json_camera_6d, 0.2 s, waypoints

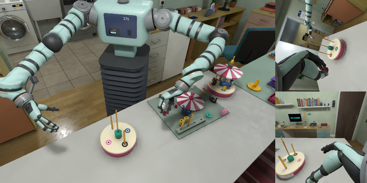R -323 107 647, 66 40 64, 30 64 -71, 81, tips 13 -10 103, 18 89 104, 3 90 105. L 124 90 729, -10 96 26, 94 1 34, 11, tips 13 -28 105, 20 -50 105, 5 -52 105. Base. Camera 711, 2 -76 -65
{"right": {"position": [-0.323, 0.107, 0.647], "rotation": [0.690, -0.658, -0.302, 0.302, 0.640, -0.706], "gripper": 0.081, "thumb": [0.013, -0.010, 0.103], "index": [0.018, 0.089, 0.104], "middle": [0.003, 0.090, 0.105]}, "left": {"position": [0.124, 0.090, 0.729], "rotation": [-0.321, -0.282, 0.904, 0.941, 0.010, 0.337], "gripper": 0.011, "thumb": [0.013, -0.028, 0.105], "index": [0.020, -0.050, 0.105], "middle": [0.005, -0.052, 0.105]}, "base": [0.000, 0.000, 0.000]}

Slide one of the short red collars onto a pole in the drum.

{"right": {"position": [-0.323, 0.107, 0.647], "rotation": [0.689, -0.659, -0.302, 0.302, 0.640, -0.707], "gripper": 0.081, "thumb": [0.013, -0.010, 0.103], "index": [0.018, 0.089, 0.104], "middle": [0.003, 0.090, 0.105]}, "left": {"position": [0.077, 0.103, 0.711], "rotation": [-0.292, -0.289, 0.912, 0.948, 0.035, 0.315], "gripper": 0.000, "thumb": [0.013, -0.035, 0.102], "index": [0.019, -0.048, 0.104], "middle": [0.006, -0.048, 0.104]}, "base": [0.000, 0.000, 0.000]}
